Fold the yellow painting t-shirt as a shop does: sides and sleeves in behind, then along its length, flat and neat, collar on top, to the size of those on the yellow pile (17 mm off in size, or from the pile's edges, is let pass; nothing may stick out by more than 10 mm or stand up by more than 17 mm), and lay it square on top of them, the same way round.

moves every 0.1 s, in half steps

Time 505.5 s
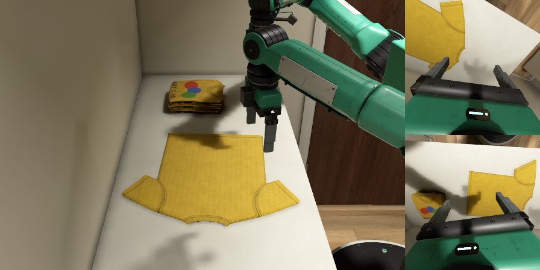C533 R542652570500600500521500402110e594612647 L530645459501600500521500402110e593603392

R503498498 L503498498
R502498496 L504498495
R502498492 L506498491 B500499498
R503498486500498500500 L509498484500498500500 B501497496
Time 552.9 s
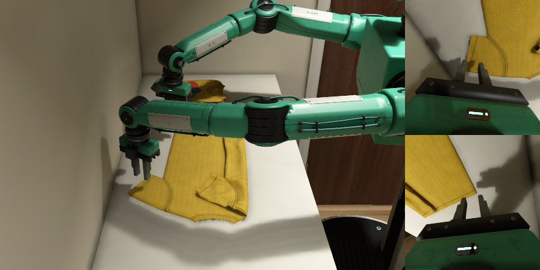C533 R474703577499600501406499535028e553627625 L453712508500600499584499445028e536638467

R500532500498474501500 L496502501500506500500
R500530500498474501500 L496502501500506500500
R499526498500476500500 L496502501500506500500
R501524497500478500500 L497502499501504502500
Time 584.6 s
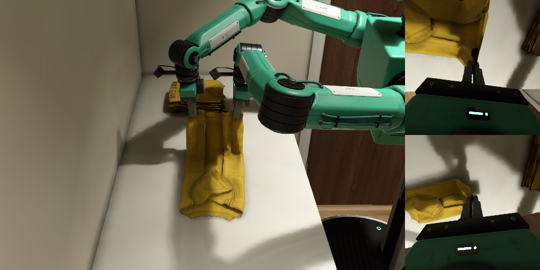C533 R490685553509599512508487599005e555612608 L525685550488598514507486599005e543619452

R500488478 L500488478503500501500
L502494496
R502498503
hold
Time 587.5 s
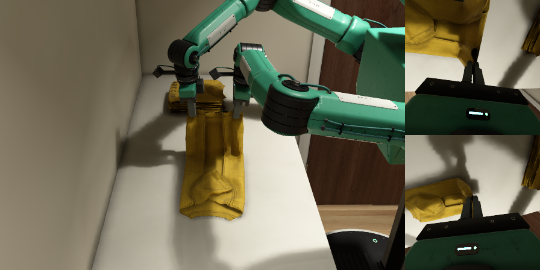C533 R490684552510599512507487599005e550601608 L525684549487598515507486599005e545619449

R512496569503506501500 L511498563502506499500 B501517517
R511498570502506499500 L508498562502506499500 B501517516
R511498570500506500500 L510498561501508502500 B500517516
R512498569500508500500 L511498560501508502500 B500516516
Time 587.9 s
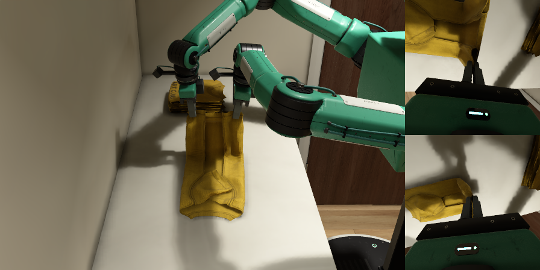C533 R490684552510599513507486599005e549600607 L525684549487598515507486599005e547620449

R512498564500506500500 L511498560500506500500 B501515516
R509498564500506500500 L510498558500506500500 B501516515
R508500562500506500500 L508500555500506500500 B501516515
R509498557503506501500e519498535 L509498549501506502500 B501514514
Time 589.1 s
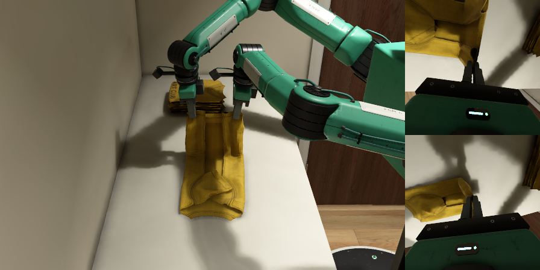C533 R490684551510599513507487599005e552601604 L524684548487598515507486599005e557623451

R507496522 L508496519 B500506505
R506496516501502502500 L506498516503502501500 B500504504
R503498512 L502498511 B500503503
R502498506
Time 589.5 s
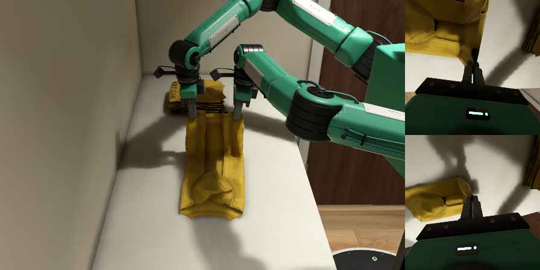C533 R490684551509599513507486599005e552601604 L525684548487598516507485599005e558624450

L503498501 B500501501
hold
hold
hold
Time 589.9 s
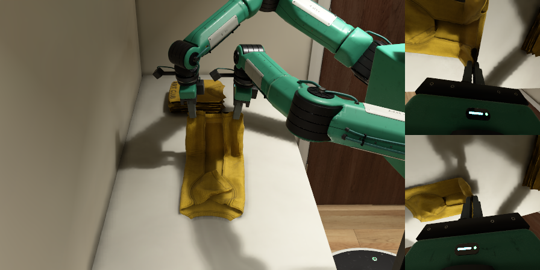C533 R490684551509599513506486599005e552601603 L525684548487598516507485599005e558624450

hold
R502496496 L502496496
R502488484503500501500e488508489 L503488483
R500478468504500499500e481514482 L503478469503500501500
R501478458506500498500e476518475 L501478458504500499500
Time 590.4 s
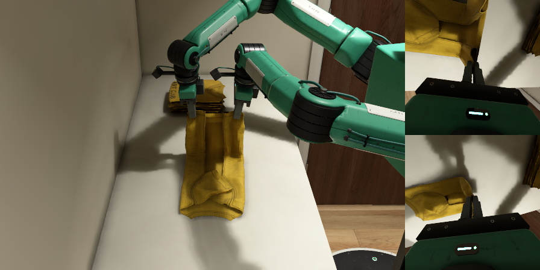C533 R490681546510598515506484599005e551602602 L525681544487598517507484598005e558622446

R500482457507500500500e477518472 L499482455504500499500
R500486457506500501500e478510467 L499486455504500499500
R500488457504500499500 L500488457506500498500
R499490455504500499500 L502490456506500498500
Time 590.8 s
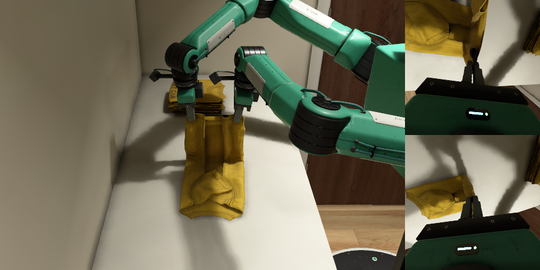C533 R489679538510598518506481598005e546603595 L524679536487597520506481598005e557621435

R499492455506500501500 L500494454504500499500
R499494455506500501500 L499496455504500499500
R500496457504500499500 L499496455506500498500
R500500457506500498500 L500498457506502498500
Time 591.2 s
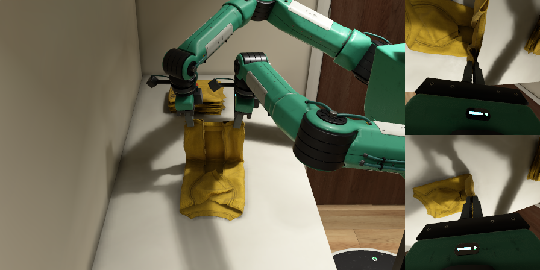C533 R489678529510597522506477597005e543602586 L523678526488596524506477597005e557622424

R499500455507500500500 L500500457504500499500
R499502455506500501500 L500502457506500501500
R500502457506500501500 L502504456506500501500
R501506458504500499500 L500506457504500499500
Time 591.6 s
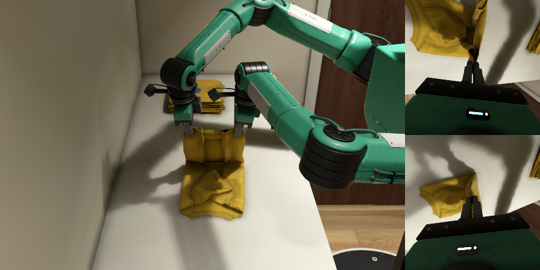C533 R488679519511596527506473596005e540603576 L523679517488595528506473596005e558624413

R499508460504500499500 L498508458504500499500
R499508460506500501500 L498510458506500498500
R499510460506500501500 L499512460506500498500
R499512460507500500500 L500512461506500501500
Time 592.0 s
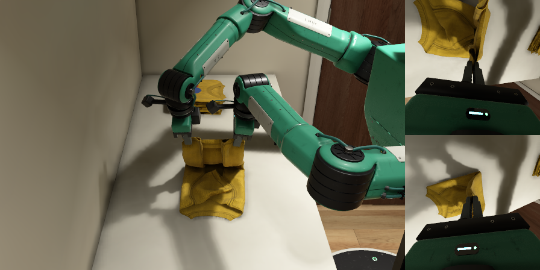C533 R487682509511595531506469595005e537605566 L522682507488594532506468595005e560628403

R500514461 L500514461506500501500
R500516464504500499500 L502516463504500499500
R501518466506500501500e492514448 L501518466504500499500
R500518468506500501500 L499518467506500501500
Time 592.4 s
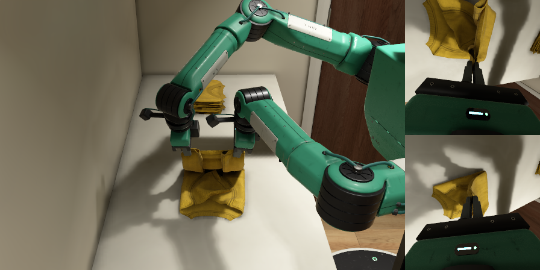C533 R487686502511593534506465594005e535607556 L522686500488593535506465594005e563631394

R500518468506500501500 L499520467507500500500
R500522471506500498500 L499522469506500498500
R498524472506500498500 L498522472504500499500
R501524476506500501500 L501526476504500499500
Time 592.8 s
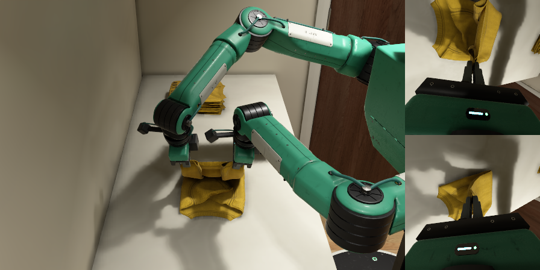C533 R487691496512592538506461592005e534612547 L521691494489591539506461592005e566636387

R502524477506500501500 L502526477504500499500
R502526477506500501500 L503526479506502501500
R501528480504500499500 L500526478506500501500
R501528483504500499500 L499528481506500498500
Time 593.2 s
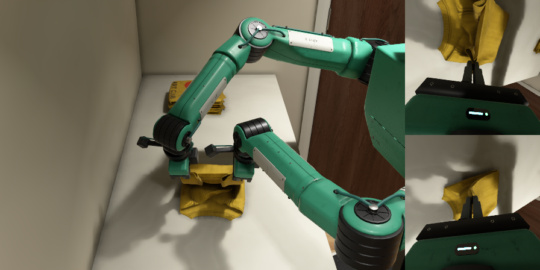C533 R486698490512590542506457590005e533616540 L521698488489589543506457590004e568642382

R500528486506500501500 L500530486506500498500
R499530488506500501500 L501530487506500501500
R501530490506500501500 L502530489506500501500
R502530492506500501500 L501530490504500499500
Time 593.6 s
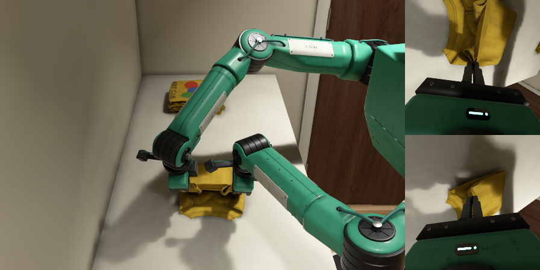C533 R486704487512588546506453588005e533622534 L521705485489587547506453588004e571647378

R501532494504500499500 L501532494504500499500
R502532496504500499500 L501532497504500499500
R502530499504500499500 L502530499506500501500
R503518501 L502516499
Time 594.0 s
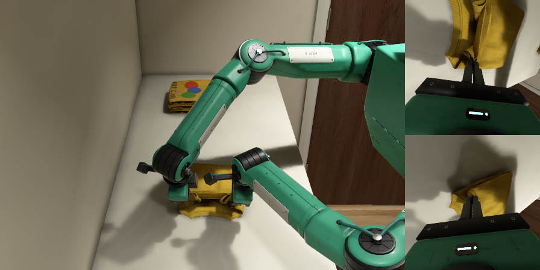C533 R486711486512587548506451587005e533628529 L521711484489586550506450587004e572653377

L503504501502500499500
hold
hold
hold
hold
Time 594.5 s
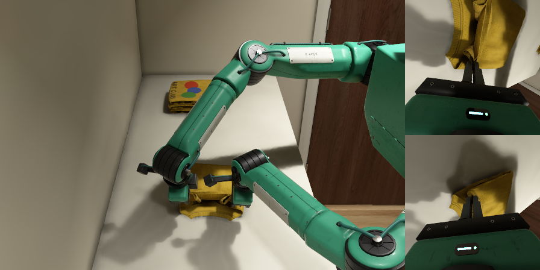C533 R486712487512587549506451587005e533628529 L521712484490586551506450586004e573654376

hold
hold
R501500497503500501500 L501500497
R499500496 L501502494
R500502493 L502502492
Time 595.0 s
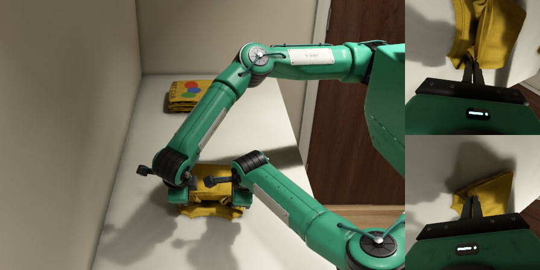C533 R486712486512586550506449586005e534629527 L521712483490586551506450586004e573654376

R500502493 L502502492e502498496
R503502493 L502502492
R501500494 L501500494
L503500498
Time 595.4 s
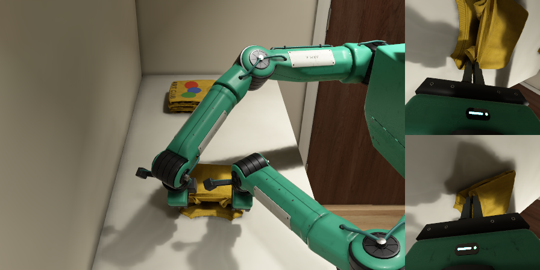C533 R486713484512586550506449586005e534631526 L521713482490586551506450586004e574653375

R503498501
hold
L501498502
R501498502
hold
R501498502500500500537 L503498501498500501538
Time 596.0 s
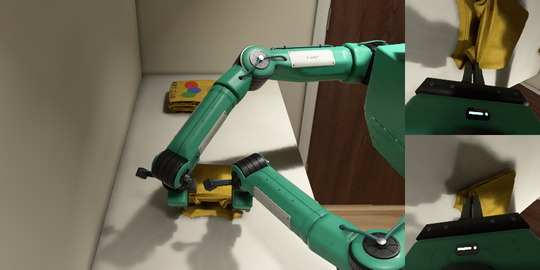C533 R486713484512586550506450586005e534631525 L521713482490586551506450586004e574653375

R502496503 L503496501
R504496502497500499500 L501494502498500501500
R503494501493500500500 L501494502494500502500
R502496499489500502500 L503496501488500501500
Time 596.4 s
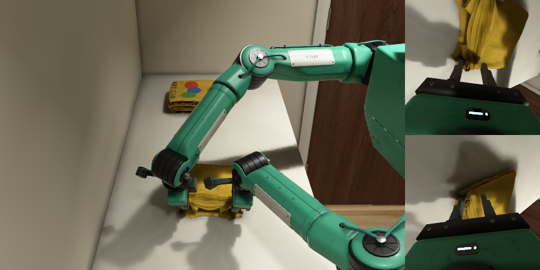C533 R486712484512587548506451587042e534630527 L521712481489587548506452587042e573652375

R502498499485498503500 L502498499486500500500
R501498497482498502500 L502498496483500499500
R499498496481500501500 L504500495480500499500
R500502493481500501500 L506500494480502499500
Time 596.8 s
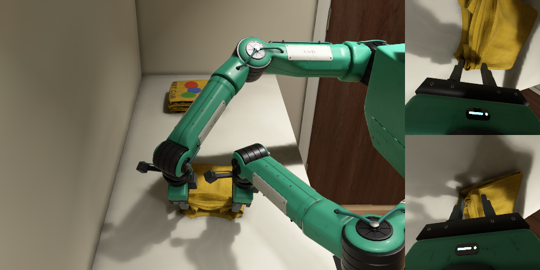C533 R485712483511592537506462592042e532628533 L521712481489592537506463593042e570647379

R500502493481500503500 L506502494482502498500
R498502494481500503500 L506504491482500498500
R498502494481500503500 L506502494482500498500
R500502493482500502500 L506502494482500498500
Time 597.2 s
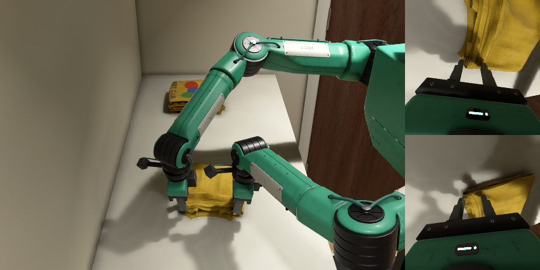C533 R485713481509597523506476597042e531627540 L522713479491597524507476597042e567643383

R500502493484500501500 L506502494483500497500
R500500493487500502500 L503502493487500499500
R501500494491500501500 L502502496493500500500
L503500498496500501500
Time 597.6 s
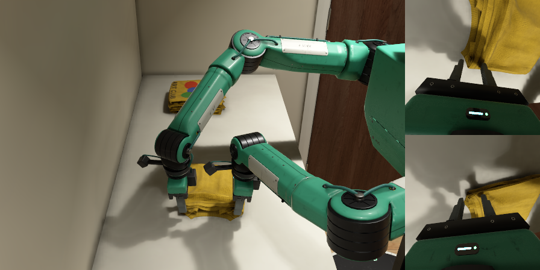C533 R484714480508599514507486599042e531627545 L522714478492599515506485599042e566641387

R503500501
hold
hold
hold
R503502501e502502492 L500504500
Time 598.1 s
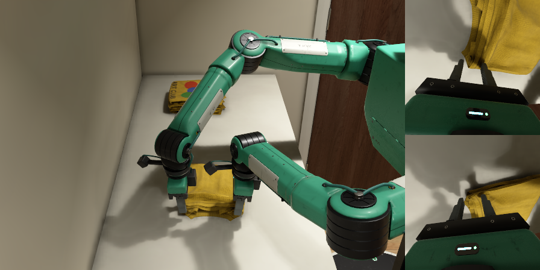C533 R484714480508599514507486599042e531627545 L522714477492599514506486599042e565641387

R503506501 L500508500499502498500
R502510499 L502510499
R502512499 L503512501
R503510501 L503512501
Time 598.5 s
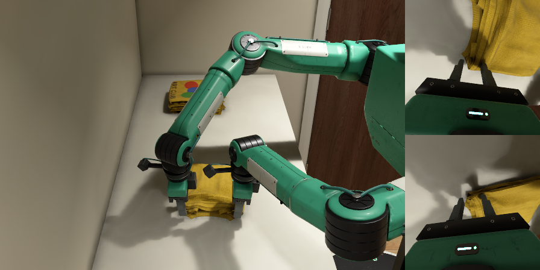C533 R484717479508599514506486599042e531628544 L522717477493599514507487599042e565642388

R503508501 L502510499
hold
hold
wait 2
R501500502 L501500502
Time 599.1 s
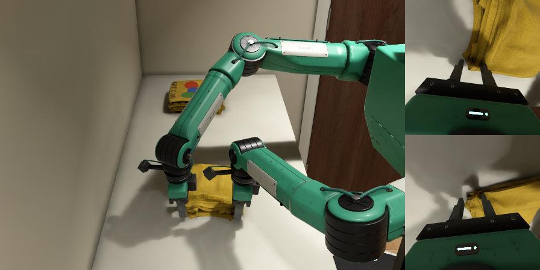C533 R484718480508599514506486599042e531629544 L522718477493599514507487599042e565643388

R502504503 L501502502
R504504502 L501504502
R503504501 L501504502
R503504501 L501504502
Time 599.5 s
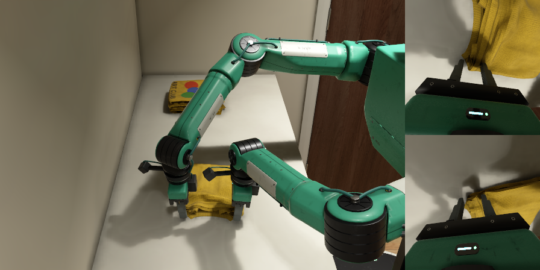C533 R484719480508599514506486599042e530629544 L522719477493599514507487599042e565644388

R503504501 L503504501
R503504501 L503504501
R503504501 L501504502
L501504502
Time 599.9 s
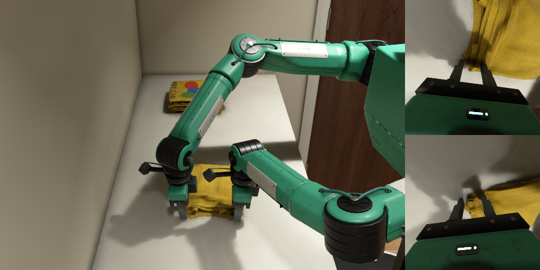C533 R485720480508599514506486599042e530630544 L522720478493599514507487599042e565644388

R501502502
hold
R503504501 L503504501
hold
L500504500
hold
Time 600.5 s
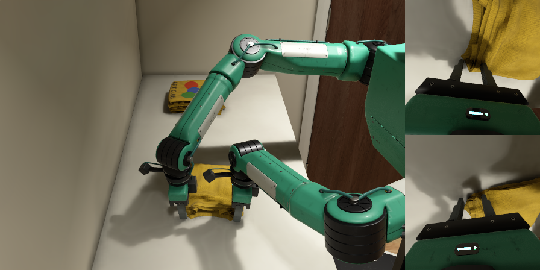C533 R484720480508599514507486599042e530630544 L522720478493599514507486599042e565644388

hold
L503504501500500500500
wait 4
R503504501500500500497 L503504501500500500497
L501504502502500499500
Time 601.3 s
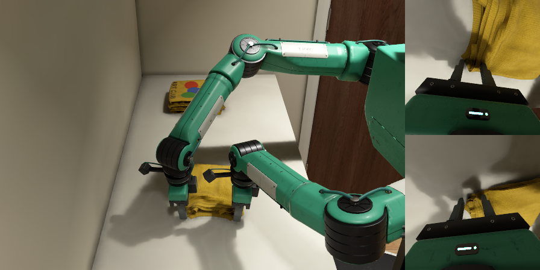C533 R484720480507599514507486599039e530630544 L522720478493599515507486599040e565645388

L502504499502500499497
R503504501502500499497 L502506499
L502504499502500499497
R503504501503500501497
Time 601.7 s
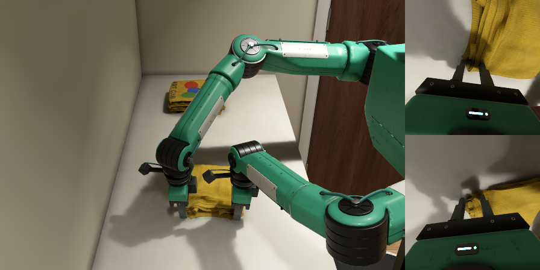C533 R484720480508599515507484599034e530630543 L522720478494598517507484598034e565645387

L502506499502500499497
R503504501502500499497
R503504501502500499500 L501506497501500502497
R502504499502500499497
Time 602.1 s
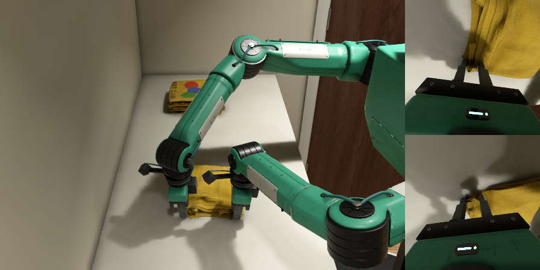C533 R484720480508598517507482598029e531630542 L522720478493598518507482598029e566646387

R502504499502500499500 L502506496502500499497
R502504499502500499497 L502506499502500499500
R502506499503500501500 L502506499502500499497
R503506498503500501497
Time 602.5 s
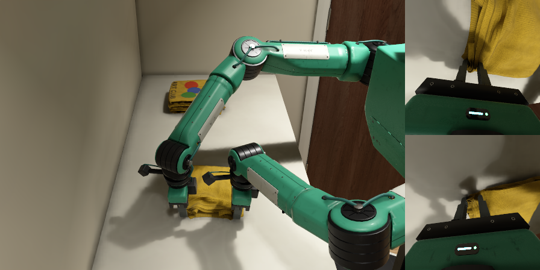C533 R484720480508598519507481598026e531630541 L522720478494598520507480598025e566646386

L502506496500500500500
R503504501
hold
hold
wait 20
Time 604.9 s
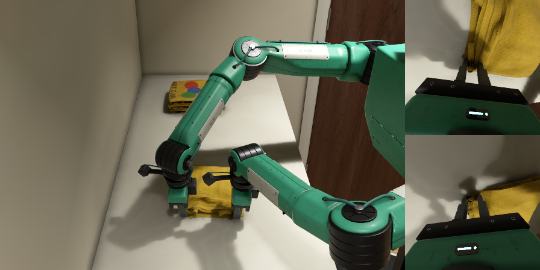C533 R484720480508598520507480598024e531630540 L522720478494598521507480598024e567647385

R503504501500500500497 L501506497499500498497
R503504501502500499500 L501506497500500500500
R503504501504500499500 L502506499503500501497
R502504499504500499497
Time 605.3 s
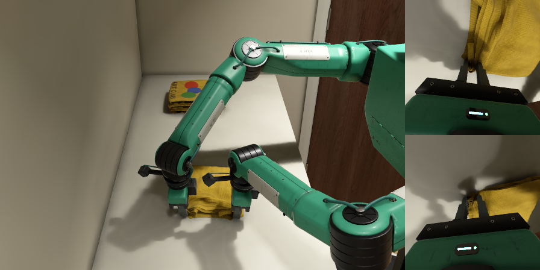C533 R484720480508597522507478597021e531630539 L522720478494597523507478597020e567647385

R502506499 L502506496502500499497
R503506501503500501497 L502506499504500499500
R503504501504500499500 L502506499504500499497
R503504501504498499497 L502508499504500499500
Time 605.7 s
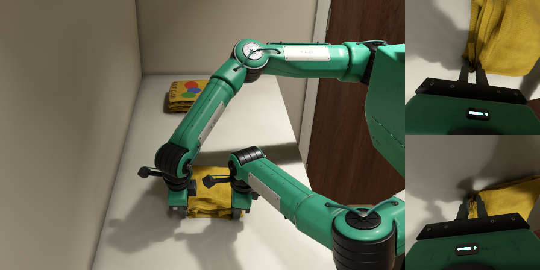C533 R484720480508597524507475597017e531631537 L522720478494596526507474596016e568648383

R503506501504498499500 L502508499503500498497
R503506501504500499497 L502506499502500499500
R503506501504500499500 L502506499503500501497
R501506502504500499497 L502506499504500499500
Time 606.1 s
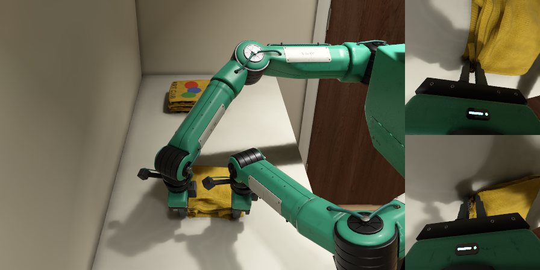C533 R485720480508596528507472596014e532631535 L522720478494596529507471596013e569649382

R501506502504500499500 L502508499503500498497
R502506503502500499497
R502506503 L503508501500500500497
hold
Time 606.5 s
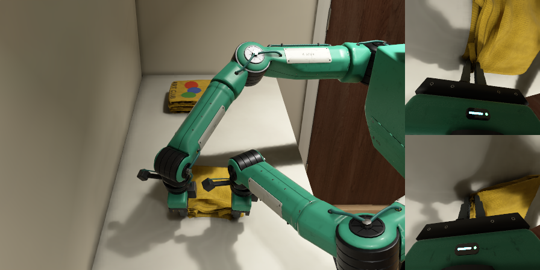C533 R485720480509595529507470595012e532632534 L522720478494595531507470595010e569650381

hold
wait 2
R502506503500500500495 L502508499497500499497
L502506499
R501502502499500498497 L502504499496500501497
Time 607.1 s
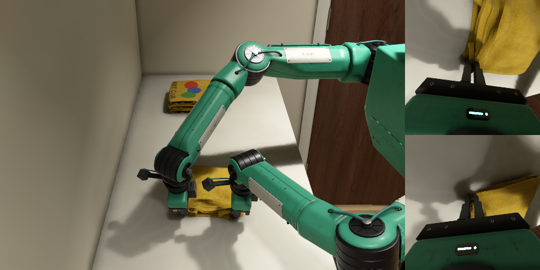C533 R485720480509595529507470595008e532632534 L522720478495595530507470595007e569650381

R503498501 L502500499
R503492501497500499497 L502494499
R503486501 L503486501497500499500
R502478503 L504478502496500501497
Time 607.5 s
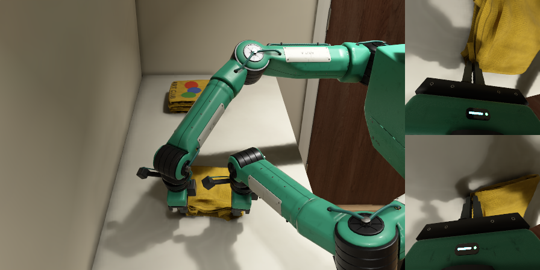C533 R484718480509596528507471596005e532630535 L522719478495596529506472596005e569649382

R502472503498500501500 L502472503496500501504
R503466505496500501500 L502468503496500501500
R503466505496500501504 L503466505
R502466506496500501500 L503466508496500501500
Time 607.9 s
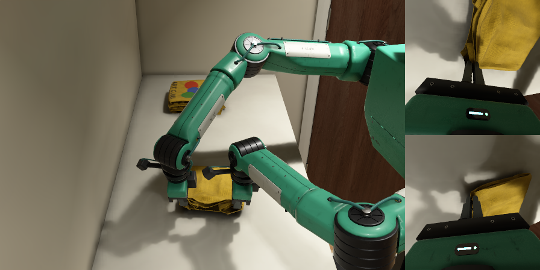C533 R485712481509596526507473596005e532626538 L522712478494596526507474596005e568644382

R503466508496500501500 L503468508496500501500
R504466509496500501500 L501466509496500501500
R502466511496500501500 L504466509496500501500
R502468511496500501500 L504468509494500499500
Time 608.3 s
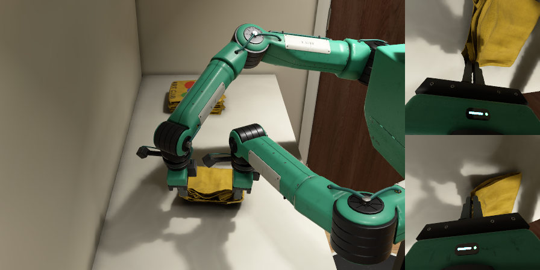C533 R485705482509597523507477597005e532621543 L522705480494597523507478597005e567640385

R503472508496500501500 L504472509494500499500
R503482505 L502484506
hold
hold
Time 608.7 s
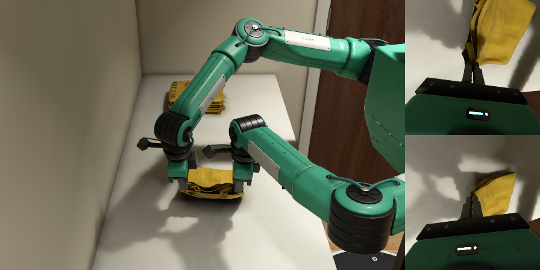C533 R485701483508597521507479597005e532619546 L522702481494598520506480598005e566637387

hold
L503498501
hold
R502494503497500499500 L502494503499500503500
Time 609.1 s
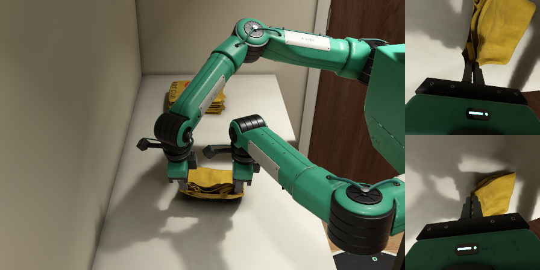C533 R485701483509597521507479597005e532619546 L522702481494598521506480598005e566637387

R502484506496500501500 L502484506
R502474511494498502500 L504474509497502502500
R503468512496498501500 L503468512494502502500
R503466515494500499500 L503466515494500502500
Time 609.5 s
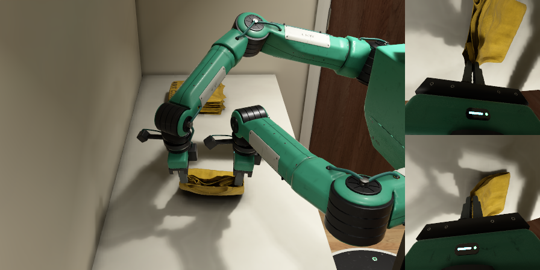C533 R485696485508598517506482598005e533616550 L522696483493598518508483598005e565634389

R504466517493502500500 L504464517493500500500
R503464519491500501500 L505464518493500500500
R504462521491500501500 L504464521491500501500
R504464524491500501500 L504464524491500501500
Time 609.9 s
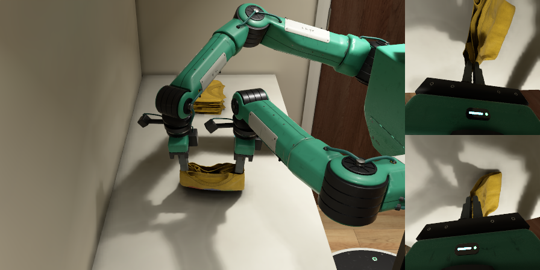C533 R485689490508599511507489599005e534612558 L523689488492599512508488599005e563628394

R503466527491500501500 L505466526490500499500
R504466528490500499500e508484538 L504466528490500499500
R506468530490500499500 L504468531491500501500
R504468531491500501500 L506470530489500502500
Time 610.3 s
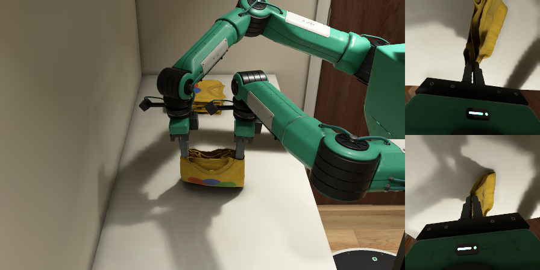C533 R486682496508600503507496600005e536608568 L523682494492600505507495600005e561622403

R505472533491500501500 L507472532489500502500
R505472533491500501500 L506474534493500500500
R505476533 L505476533
R505478533 L505478533498500501500
